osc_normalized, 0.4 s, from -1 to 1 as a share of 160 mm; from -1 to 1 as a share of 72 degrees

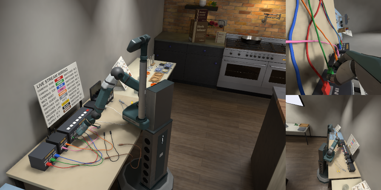R 258 568 900, 58 27 -77, -35 93 6, 5, tips 16 34 124, 16 63 125, 6 45 63. Base. Camera -1021 1309 2043, 57 -67 -48, -75 -66 3

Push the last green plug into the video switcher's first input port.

[0.039, 0.006, 0.006, -0.031, -0.014, 0.010, 1.00, 0.000, 0.000, 0.000, 0.000, 0.000, 0.000, 0.000, 0.000, 0.000, 0.000, 0.000, 0.000]
